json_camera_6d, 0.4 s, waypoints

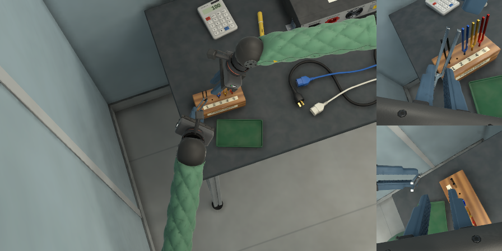R 83 -123 1664, -44 40 80, -3 -90 43, 28. L 29 -41 1703, 10 -58 81, 91 39 17, 14. Camera 1757, -8 -33 -94
{"right": {"position": [0.083, -0.123, 1.664], "rotation": [-0.896, -0.167, -0.410, -0.031, -0.900, 0.435], "gripper": 0.028}, "left": {"position": [0.029, -0.041, 1.703], "rotation": [0.414, -0.716, -0.562, 0.905, 0.389, 0.171], "gripper": 0.014}}

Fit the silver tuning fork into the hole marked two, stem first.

{"right": {"position": [0.074, -0.106, 1.634], "rotation": [-0.786, -0.440, -0.433, 0.167, -0.827, 0.537], "gripper": 0.028}, "left": {"position": [0.029, -0.041, 1.703], "rotation": [0.414, -0.716, -0.563, 0.905, 0.388, 0.172], "gripper": 0.000}}
